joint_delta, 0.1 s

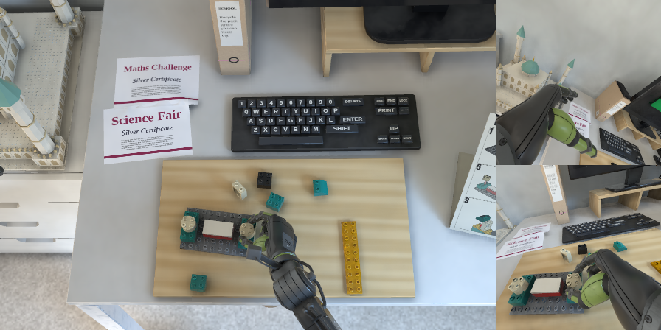R joints -1 30 -29 112 6 -43 83, 450 -115 52, 28 64 -72, 91 -41 0, 15, tips 21 26 124, 22 67 125, 6 45 63, -10 43 56, -22 42 51. L joints 11 53 19 115 76 -61 67, 495 328 392, 40 -83 -38, -89 -45 6, 96, tips 15 12 123, 21 -106 124, 4 -106 125, -13 -107 122, -28 -104 102. Torso joints 428. Base. Camera 5 -183 1395, 41 5 -91, 2 -100 -5

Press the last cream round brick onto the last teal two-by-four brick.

R504497498504501483497503t501497500i502503500m500500500r500500500l500500500 L500500500500500500500500 B500500500
